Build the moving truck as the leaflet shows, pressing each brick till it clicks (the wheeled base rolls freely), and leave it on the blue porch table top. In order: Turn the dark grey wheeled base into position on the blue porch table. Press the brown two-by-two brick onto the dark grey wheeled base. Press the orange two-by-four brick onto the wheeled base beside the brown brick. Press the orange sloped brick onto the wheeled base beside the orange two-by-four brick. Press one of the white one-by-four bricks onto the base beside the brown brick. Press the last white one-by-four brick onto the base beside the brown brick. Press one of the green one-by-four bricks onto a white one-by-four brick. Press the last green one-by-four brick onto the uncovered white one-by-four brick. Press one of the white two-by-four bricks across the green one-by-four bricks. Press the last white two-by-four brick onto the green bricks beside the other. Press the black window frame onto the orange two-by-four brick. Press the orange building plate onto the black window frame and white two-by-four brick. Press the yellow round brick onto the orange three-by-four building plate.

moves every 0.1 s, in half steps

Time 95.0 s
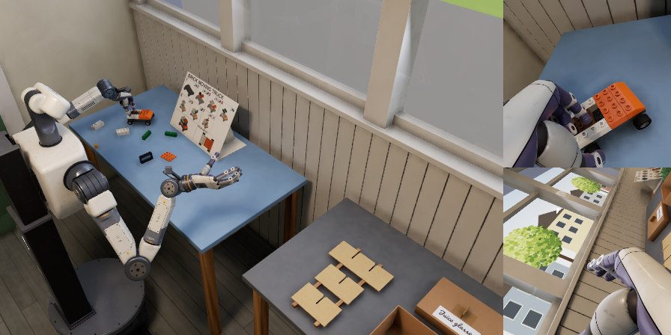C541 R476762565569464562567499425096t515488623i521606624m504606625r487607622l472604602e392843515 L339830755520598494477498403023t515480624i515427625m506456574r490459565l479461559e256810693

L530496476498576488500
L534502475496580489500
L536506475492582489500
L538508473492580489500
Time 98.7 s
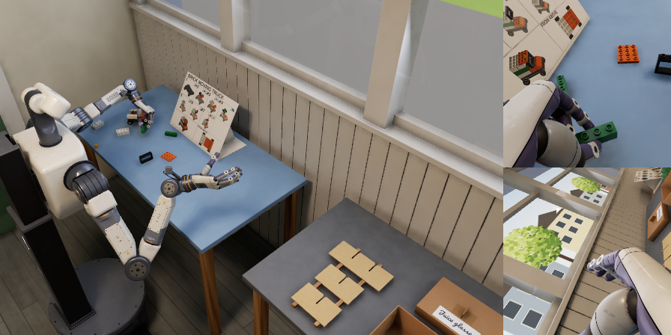C541 R476762565569464562567499425096t515488623i521606624m504606625r487607622l472604602e392843515 L357840735492589455401500516003t515467624i516441625m506456568r490459560l479461555e289807699

L462466558500420500500m500500497r500499497l500499498
L464476559500420500500e404512487
L463480562500420498500m500500497l500499498
L460482560500420498500r499499498
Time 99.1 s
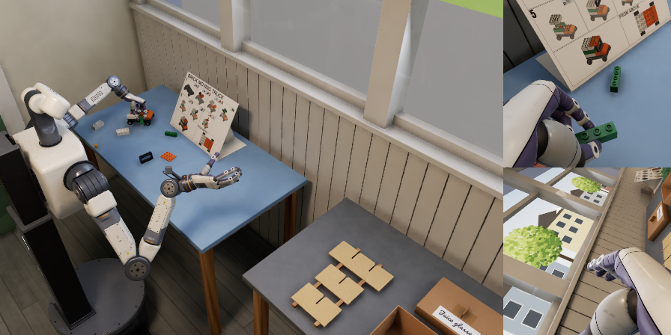C541 R476762565569464562567499425096t515488623i521606624m504606625r487607622l472604602e392843515 L351834746516589457407500464003t515467624i516441625m507456565r490459557l479460552e271809698

L460488560500420498500
L462490560500420500500m500499499l500499499
L463494562500420500500
L462496560500420500500
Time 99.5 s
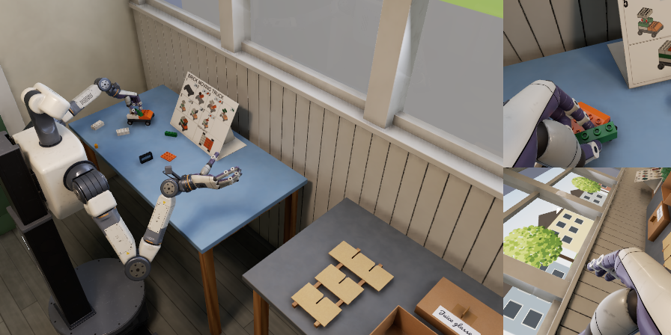C541 R476762565569464562567499425096t515488623i521606624m504606625r487607622l472604602e392843515 L344832759536589472438500421004t515467624i516441625m507455563r490458556l478459551e258809694

L464500558500422500500
L467500555500428500500
L474504546500442500500
L480506534500460500500
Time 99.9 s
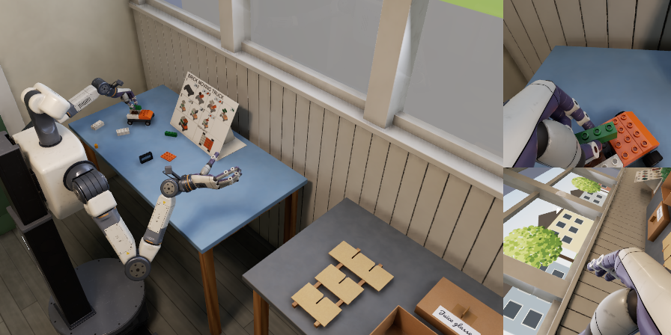C541 R476762565569464562567499425096t515488623i521606624m504606625r487607622l472604602e392843515 L338832770545589491481500402004t515467624i516441625m507455563r490458556l478458551e255809693

L488506521500478500500
L494504509500490500500
hold
L500500500
